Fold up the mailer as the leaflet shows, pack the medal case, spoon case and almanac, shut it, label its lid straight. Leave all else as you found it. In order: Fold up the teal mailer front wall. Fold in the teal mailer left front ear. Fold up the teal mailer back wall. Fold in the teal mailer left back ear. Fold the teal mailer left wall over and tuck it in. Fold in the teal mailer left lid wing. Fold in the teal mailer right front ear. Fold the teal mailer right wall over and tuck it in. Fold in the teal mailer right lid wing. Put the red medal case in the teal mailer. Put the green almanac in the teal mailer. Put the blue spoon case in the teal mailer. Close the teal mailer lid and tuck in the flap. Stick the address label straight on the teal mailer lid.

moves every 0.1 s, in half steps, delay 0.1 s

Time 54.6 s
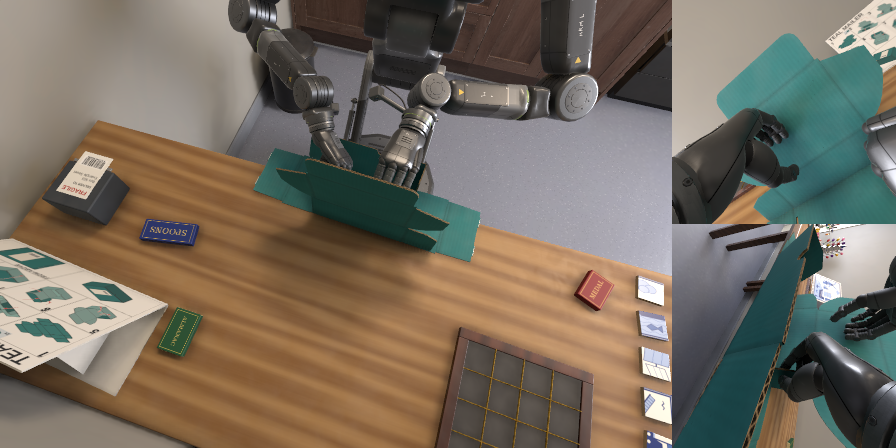C566 R497687354466571439585496448000t510541622i517553624m507545563r490543556l478542551e449650459 L525661336475581447534559573042t515482624i521424625m505425625r488423622l472421609e624644387

Lt500504500i500498500m499498501
L500500494t499510502i500495501r500501500l500501500
L508502504504502501500m499494502
L518502515511502500500t500502500m500497501r500503500l500503500
L534502530519504499500t500499500i500502500m500500501
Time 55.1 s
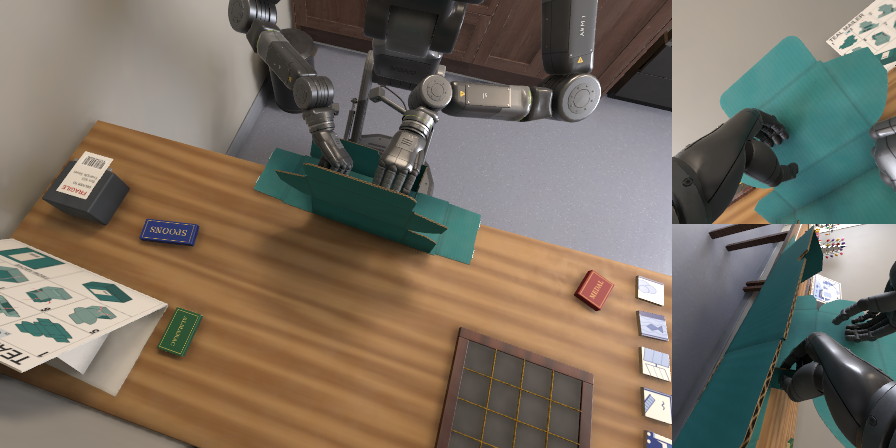C566 R497687354466571439585496448000t510542622i517553624m507545563r490543556l478542551e449650459 L525660336474582448534558574040t515481624i521425625m504426625r488424622l472422609e624643386

L550504537526506501500t500496500i500503500m500503500l500503500
L570512521527506503500t500497500i500501500m500501500r500503500l500504500e581466511
L582516498525504506500t501488498i500505499m500503499r500505500l500506500e592454513
L589518480522504509500t502478494i500511498m500506498e595446516
L590522473522504509500t500499500i500504500m500505500r500504500l500504500e593442521
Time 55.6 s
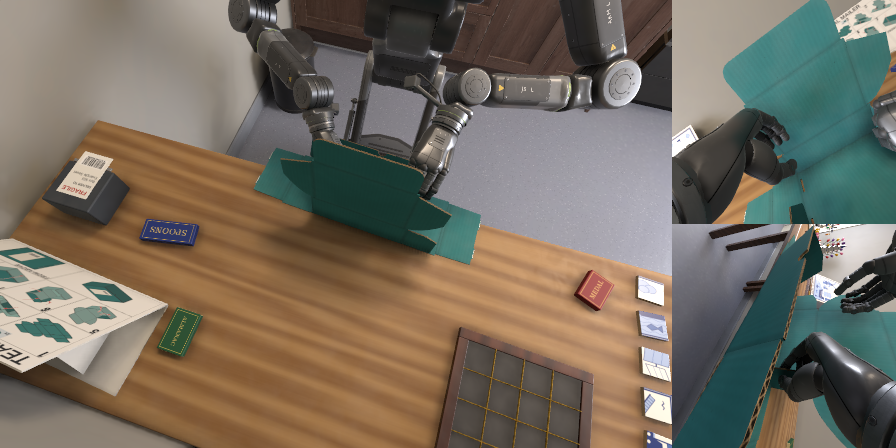C566 R497687354466571439585496448000t510542622i517553624m507545563r490543556l478542551e449650459 L541662341470589467536543583027t516471623i521430625m504429625r488430622l472429609e640637388

L589526470521502510500t499504502i500502501m500504501r500504500l500503500e583440523
L586530467521502510500t499506503i500501501m500503501r500505500l500505500
L575544466521504510500i500503500m500505500r500504500
L567556461521504510500t500496499m500502499r500505500l500505500
L557562458521504510500t501484495i500508498m500505498
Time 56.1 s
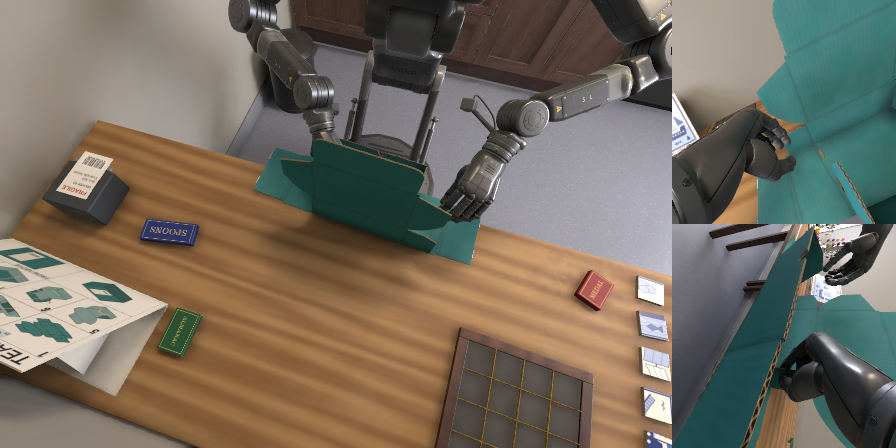C566 R497687354466571439585496448000t510542622i517553624m507545563r490543556l478542551e449650459 L563671334461591485536530588018t515470624i521436625m504436625r488437622l472435609e660622394

L543558450519502510500t500497500i500504500m500504500r500504500l501504500
L513544429517500513500r500504500l501503500
L478528416518498515500t499504503i500501501m500503501r500505500l500504500
L446514428517498513500t500499501i500503500m500504500r500505500l500504500
L432506461517498506500t500496500i500504500m500505500r500505500l500504500e443492442
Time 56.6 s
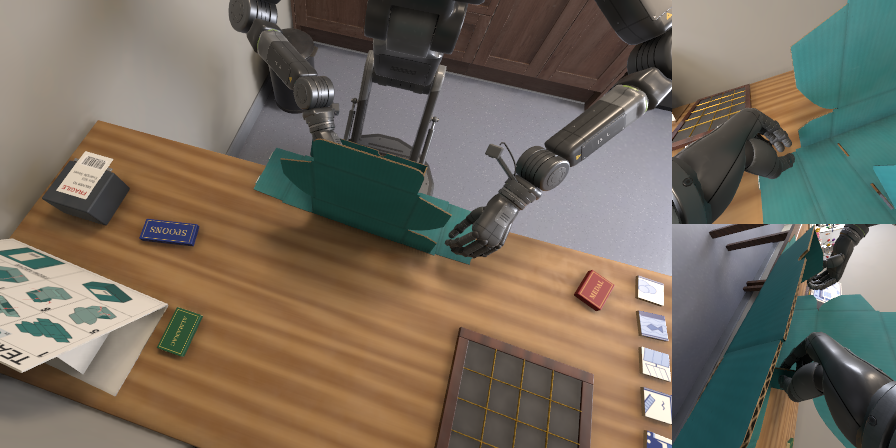C566 R497687354466571439585496448000t510542622i517553624m507545563r490543556l478542551e449650459 L567683319451587500533519592008t515465624i521441625m504441625r488444622l472441609e658617387

L445504507513498502500t500495500i500504500m500505500r500505500l500505500e471506479
L469502543506500498500t500496500i500504500m500505500
L485502565498502494500t500496500i500505500m500504500
L489498570490504489500t501491497i500505498m500502499r500502500l500502500
L478496568483510483500t503477490i499513494m500504497
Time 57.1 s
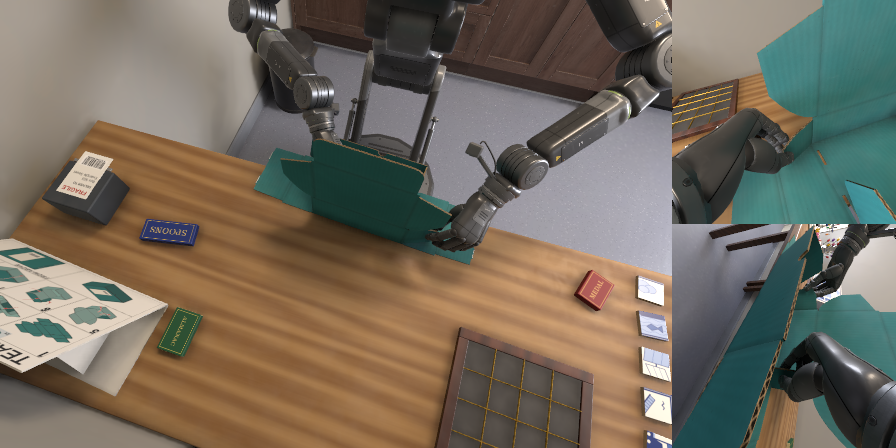C566 R497687354466571439585496448000t510542622i517553624m507545563r490543556l478542551e449650459 L558683326452587505534514593001t516462625i521443627m504449625r488449622l472447609e652619383

L464496564480516480500t502464481i499521490m500506496
L447494553475518479500i499523489m500506496
L437496544471512479500t500467481i503524490r500498500l500499500
L432498535467504486500t496473484m501502499
L432500529466498495500t492474485e453564523
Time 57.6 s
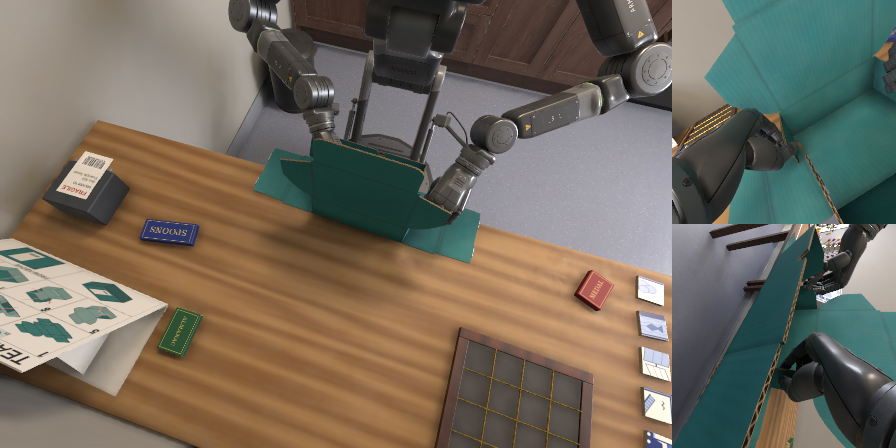C566 R497687354465571439585496448000t510541622i517553624m507545563r490543556l478542551e449650459 L551683337469594486544527586000t530452621i516439626m504456620r488450622l472448609e651628389

L434502524467492503500e450566531
L436502517470490507500e445566537
L438504512474488505500e441564536
L443502508478488504500e440552528
L451502512486494503500t489481489
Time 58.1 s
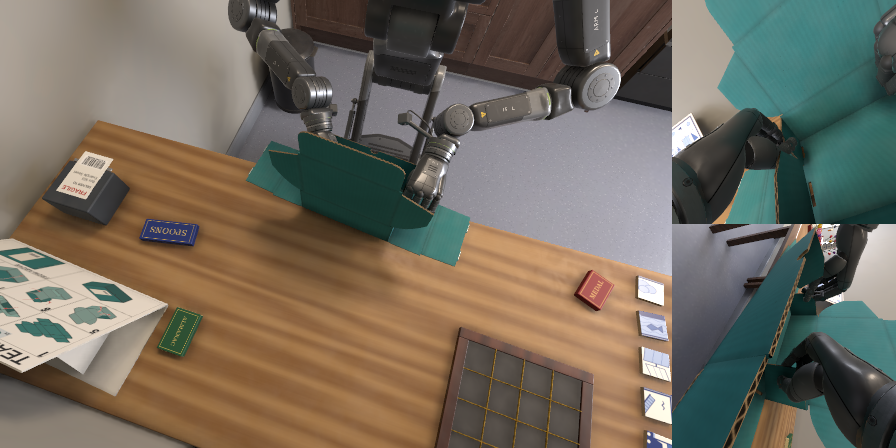C566 R495687353463570439584497446000t511539622i516554624m507545563r490543556l478542551e449649459 L542684338475587457530549581000t531445618i517441626m505456620r488449622l472447609e639645397

hold
Lt487486492
hold
hold
L486500509t485493497i502518493m499497502
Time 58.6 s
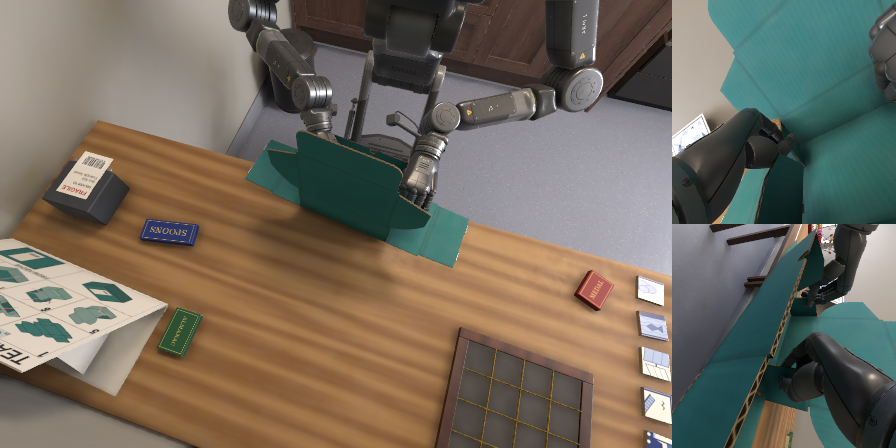C566 R495687354463571439584498446000t511539622i516554624m507545563r490543556l478542551e449649459 L539684338475584452526553581000t534442616i517443625m505457620r488449622l472447609e634649400

L496500512t484498500i503514495m499496502
L509500514t484502502i503512496m499495503
R513536506509496497500 L519500512t483504503i503511497m500496502
L528502507t481505504i503509498m500497502
L535502502t486506504i502507498
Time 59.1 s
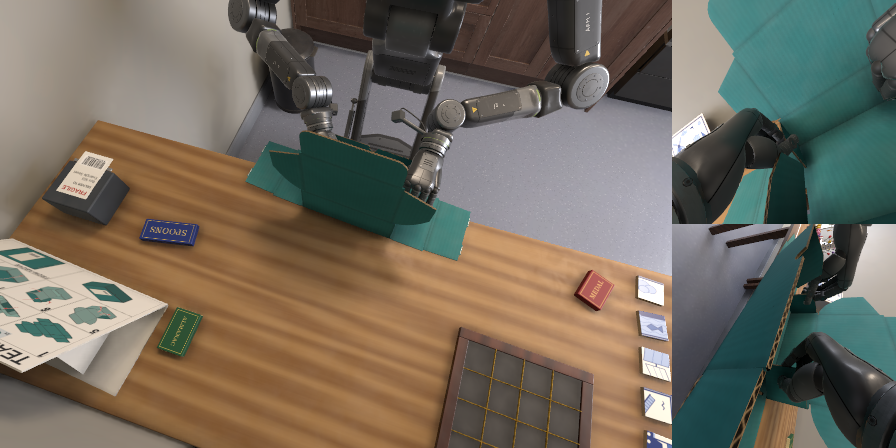C566 R496687354465571439584496446000t511540622i516554625m507545563r490543556l478542551e449650459 L541684341474585453528553580000t537445617i518444625m504451623r488449622l472447609e637648401

R501534504 L543500495t486509505i502504498m500496501r499497500l500497500
L548498487501504497500t485513506i502502499m500495501r500496500l500495500e545468496
L550498473507506491500t484521507i502493500m500488501r500489500l500491500e544458480
L545498460513508484500t478518507i502495501m500494501r500495500l500495500e536450464
L539500454520510478500t473525507i502487502m500492501r500492500l500492500
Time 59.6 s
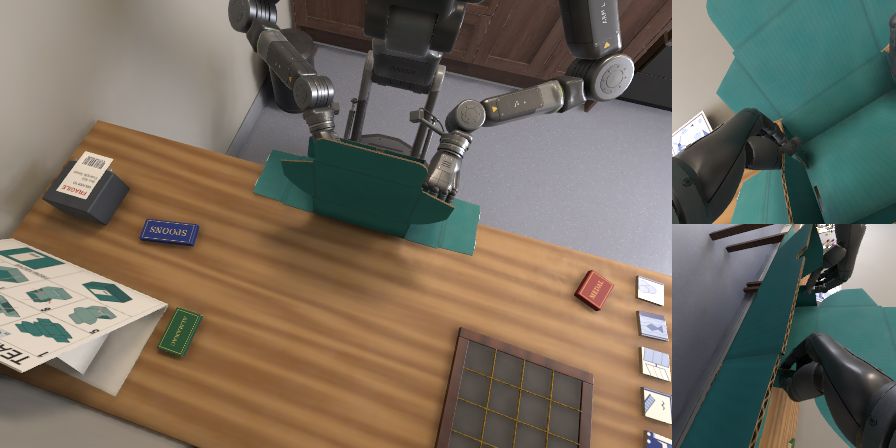C566 R497687355466572439585496448000t509542621i517553624m507545562r490543556l478542551e449650459 L551683339476587457531549581000t538451618i519448623m504442625r488441622l472440609e646642400

L533500450525512474500t474526507i502487503m500498500r500498500l501497500
L528502449528512473500t473533505i503480503m500494500r500494500l501493500
L515502454528514473500t477522501i503487502m500499500r500499500l500499500
L515498454528512473500t494505499i501494500m500495500r500495500l500495500
L515498454529512474500t503494499i499501499
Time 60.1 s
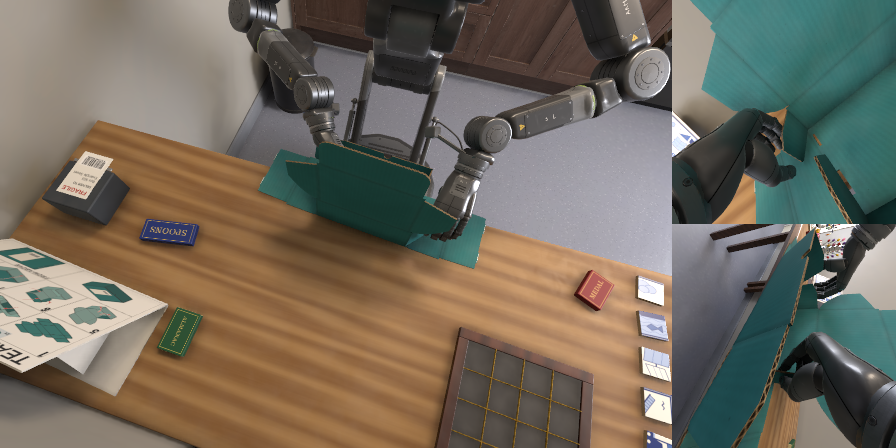C566 R497687354466572439585496448000t508542622i517552623m507545563r490543556l478542551e449649459 L559683328493598479547521586035t508483625i522430626m504436625r488435622l472433609e647629387

L514498457527510475500t507497500i499497500m500491500r500491500l500491500
L515498458525510476500t505497500i499499500m500496500r500496500l500496500
L509498467520508480500t503505500i499493500m500492500r500492500l500492500
L504500475514506486500t501510500i499487499m500489500r500489500l500490500
L502500487508502493500t500510500i500486499m500490500l501492500
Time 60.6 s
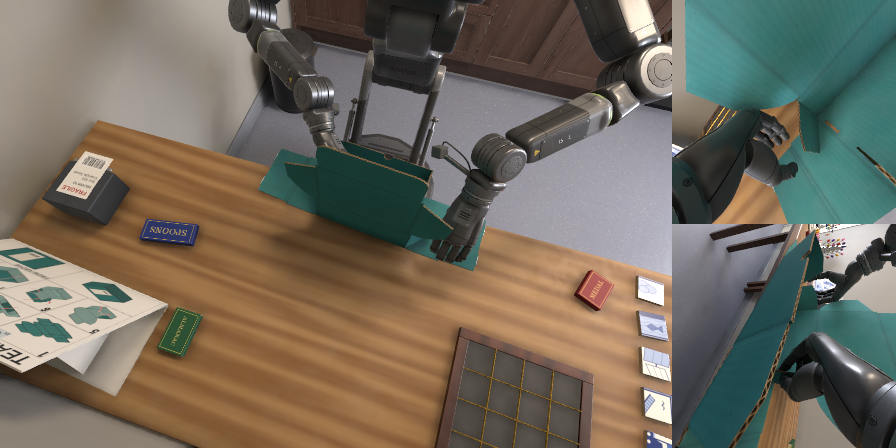C566 R497687354466572439585496448000t508542621i517552623m507545563r490543556l478542551e449649459 L563683319513599500555493583040t515481624i521425626m504425625r487425622l472423609e641620375

L500500494i500489499l500495500
L499500496502500499500l500497500
hold
Li500500501
L502502495502498499500t500499500i500501501r500501500l500501500
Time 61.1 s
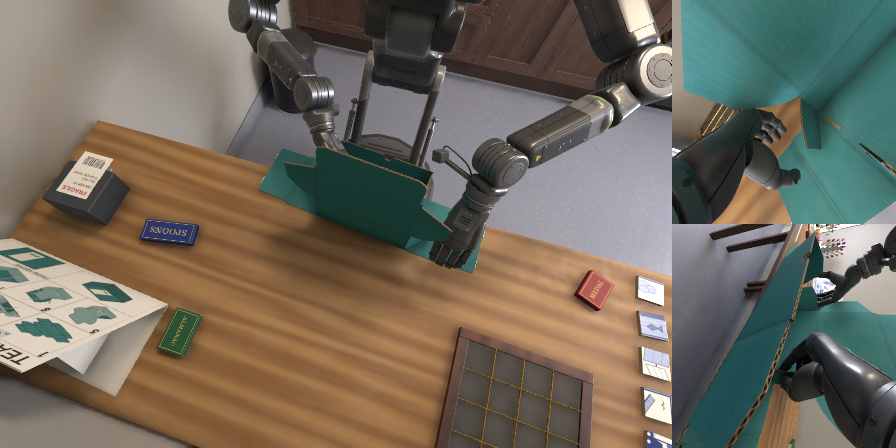C566 R497687354466572439585496448000t508542622i517552623m507545563r490543556l478542551e449649459 L564683318514599502556490582059t515489624i521411624m504417625r487417622l473414609e639619374

L512510487504496499500t501494500i500505501m500501500
L522516479503494497500t501492499i500506500m500502499r500502500l500503500
L527522475503494497500m500502500l500502500e498494494
L522526479503496497500t500495500i500503500m500503500r500503500l500503500e499498498
L516530486t499503501i500504500e496506501
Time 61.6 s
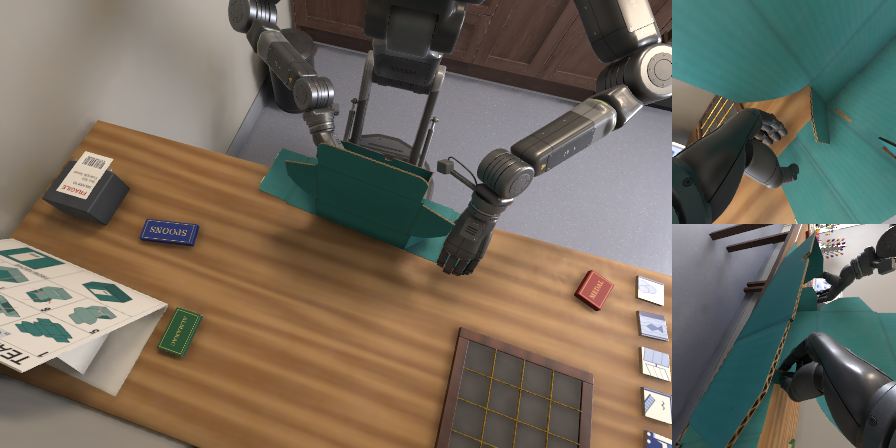C566 R497687354466572439585496448000t508542621i517552623m507545563r490543556l478542551e449650459 L569687314516599505553487584048t516481624i521417625m504419625r487419622l473418609e639619373

L506528493t500501500i500502500m500501500l500502500
L503520497t500503500i500503500m500501500
L500512500t500501500i500501500m500500501r500502500l500501500
L501506504t500496500i500502500m500501500
R493532505 L504506511t500493500i500503500m500502500r500503500l500503500
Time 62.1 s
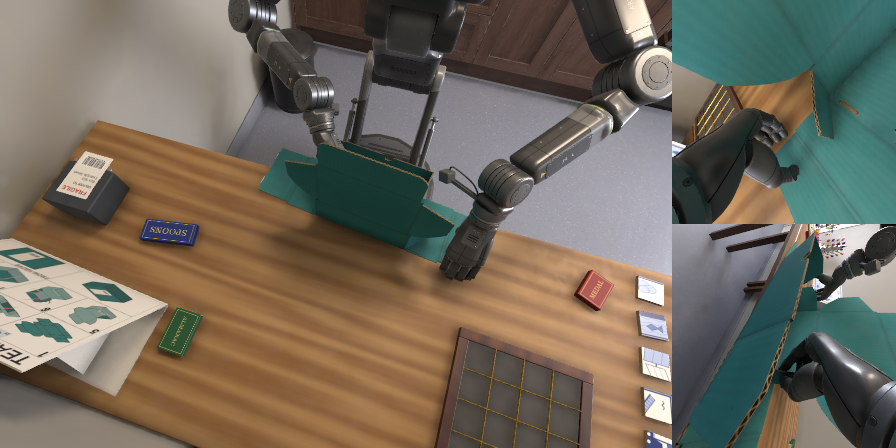C566 R497687354466572439585496448000t508542621i517552623m507545563r490543556l478542551e449649459 L570691313516599505552487584047t515483624i520421625m504421626r488422622l473420609e638620374

R495530508 L505506519t500493499m500502499
R495530510 L507506525i500504500m500502500r500504500l500504500
R496532512 L509506531t500496500i501505500m500503500
R497530514 L510506534t500498500m500502500r500503500l500503500
L511506536504500499500t500498500
